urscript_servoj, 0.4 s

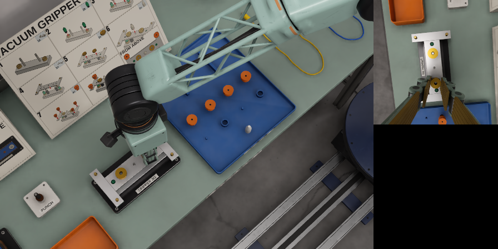R joints 25 56 64 0 60 169, 932 -420 102, 0 0 -100, -24 -97 0, 27. Torso joints 145. Base. Camera 1113 -64 1301, -24 -27 -93, -75 66 0
servoj([0.4374, 0.9838, 1.1089, 0.0047, 1.0507, 2.9460])
rq_move(216)
set_torso([0.145])
set_base([0.000, 0.000, 0.0000])

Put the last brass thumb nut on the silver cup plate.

servoj([0.4370, 0.9843, 1.1101, 0.0035, 1.0483, 2.9483])
rq_move(194)
set_base([0.000, 0.000, 0.0006])
